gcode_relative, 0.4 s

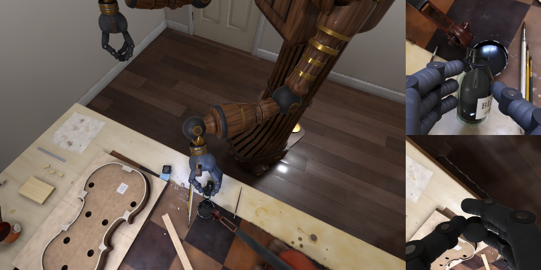R 724 -49 306, 9 19 -98, -99 -3 -10, 15, tips 0 -16 145, 23 -3 142, 0 17 146, -23 16 146. L 542 472 76, -1 65 -76, 91 -31 -27, 34, tips 0 28 145, 23 -19 146, 0 -24 146, -23 -24 146. Camera 632 699 847, -15 -50 -85, -95 30 0

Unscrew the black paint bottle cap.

T1 G91 G1 X-0.2 Y-0.3 Z0.0 A0.0 B0.0 C0.0 S0.2
T2 G91 G1 X-0.1 Y-0.5 Z0.1 A0.0 B0.0 C0.0 S19.6
